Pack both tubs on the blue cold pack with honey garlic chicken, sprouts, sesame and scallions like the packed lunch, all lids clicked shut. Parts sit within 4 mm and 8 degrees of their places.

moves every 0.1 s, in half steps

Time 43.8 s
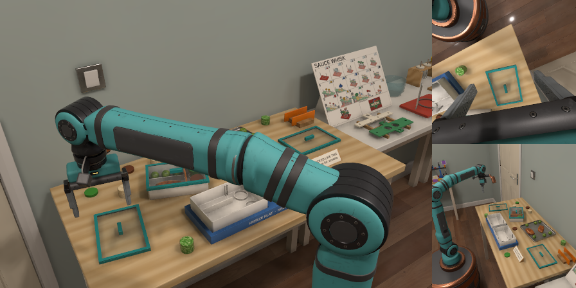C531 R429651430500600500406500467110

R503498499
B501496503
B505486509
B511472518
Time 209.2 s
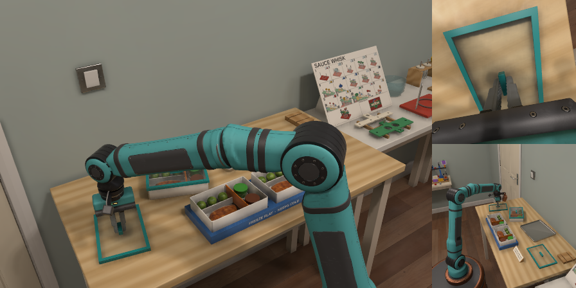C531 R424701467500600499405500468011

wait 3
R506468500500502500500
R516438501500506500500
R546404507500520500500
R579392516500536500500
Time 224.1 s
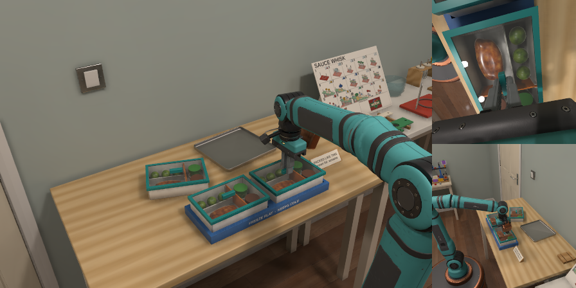C531 R553686514501600501447500585011

R499484497
hold
hold
hold
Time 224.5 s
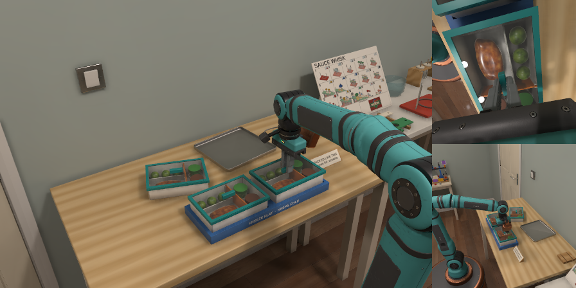C531 R553685514501600501447500585011

hold
R499498497
R499502497500500504500
R499504497
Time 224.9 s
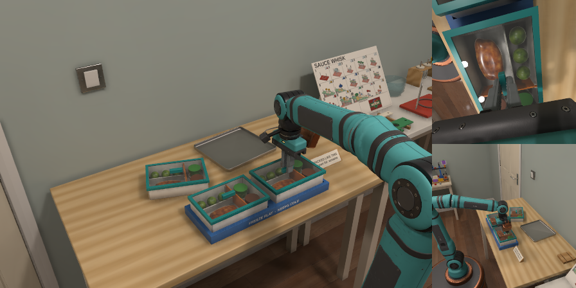C531 R553685514500600501447500585011

R499504497498500503513
hold
hold
hold
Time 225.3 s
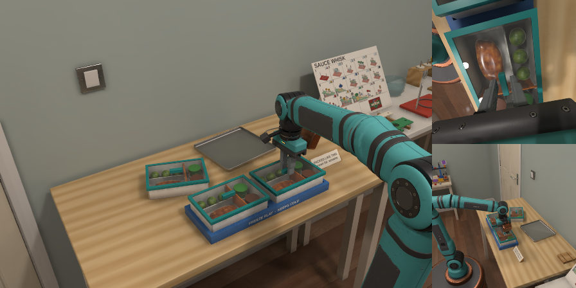C531 R553686514499600500447500585024

hold
hold
R501476498
R499450497500500500540
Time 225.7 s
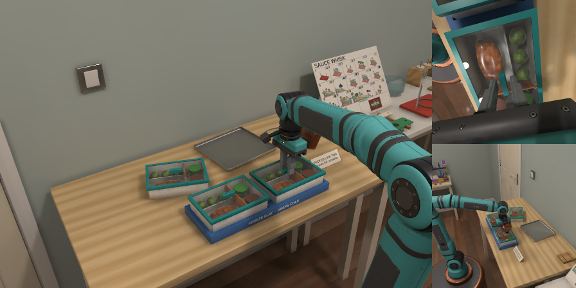C531 R553686514499600500447500585024

R489416491501500498540
R477396484501500498540
R457390471501500498526
R443398463
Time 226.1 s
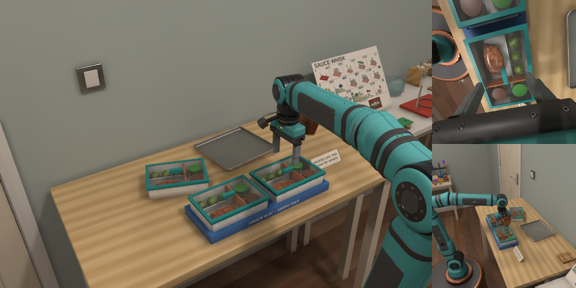C531 R550670512500600500448500585080

R443422463
R455444470
R474468481
hold
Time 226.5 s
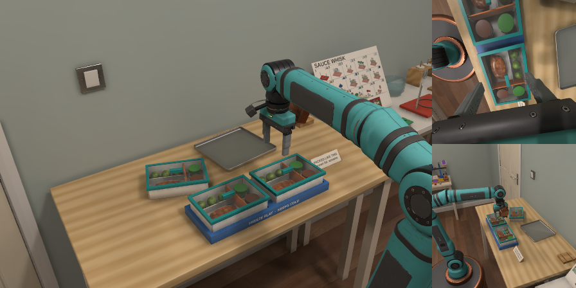C531 R542659507500600500447500585080

hold
hold
hold
hold
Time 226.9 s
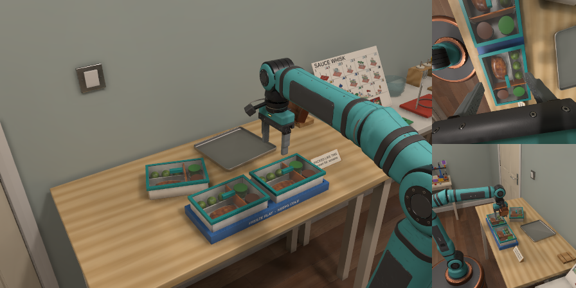C531 R541658506500600500447500585080

hold
hold
hold
hold
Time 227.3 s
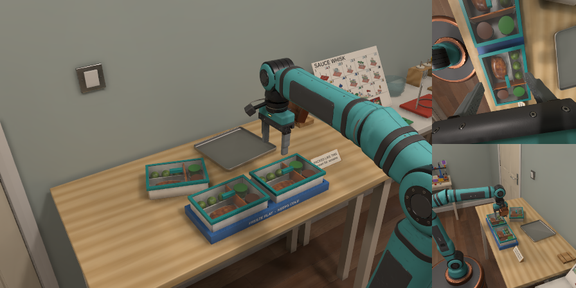C531 R541659506500600500447500585080

done
